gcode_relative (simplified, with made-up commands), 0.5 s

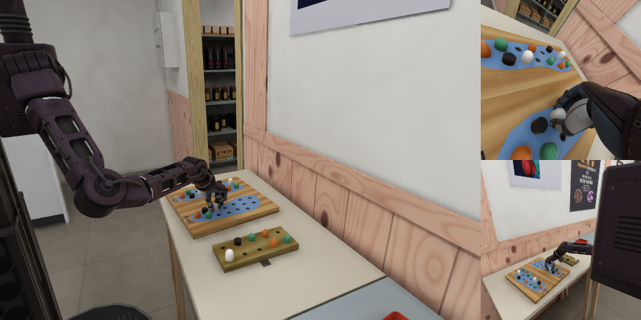R 472 -217 37, 1 0 -100, 92 39 1, 13, tips 13 26 104, 20 51 104, 5 52 105, -9 36 47, -18 35 43. Camera 100 -945 491, 52 79 -33, 83 -55 -2

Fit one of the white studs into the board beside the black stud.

G91 G1 X1.0 Y0.5 Z7.7 A0.0 B0.0 C0.0 S0.0
M100 (thumb) -3.6 -25.3 11.0
M100 (index) 2.7 10.6 3.4
M100 (middle) 0.1 12.4 5.8
